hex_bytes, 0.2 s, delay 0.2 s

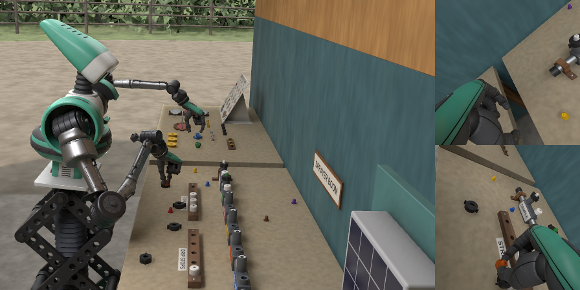R -162 684 1841, 0 100 1, 59 -1 81, 2, tips 15 34 125, 16 57 126, 6 45 65, -10 41 58, -22 41 52. L -76 603 2300, 1 100 0, -100 1 -5, 23, tips 15 -20 124, 15 -73 125, 7 -43 74, -10 -40 66, -21 -39 60. Base. Camera 1632, 1 28 96, 100 -4 0

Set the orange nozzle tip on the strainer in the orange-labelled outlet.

5D57557A3800804912FFF800800800800800800800800800800800800800800800800800800800800800C28800800800800800800800800800800800800800800800800800800
